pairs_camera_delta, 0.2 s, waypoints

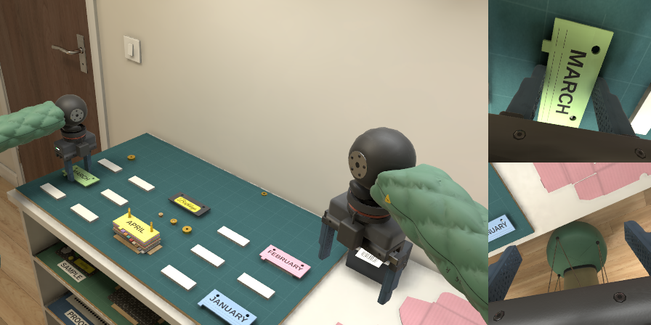R 174 175 736, -6 86 51, 64 43 -64, 110. L -498 32 1402, -6 86 51, 62 -37 70, 49. Camera 1606, 6 -86 -51

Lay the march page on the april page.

R: position x=+0 y=+0 z=+0 rotation rx=+0.0 ry=+0.0 rz=+0.0 | L: position x=+1 y=+1 z=+0 grip=-5
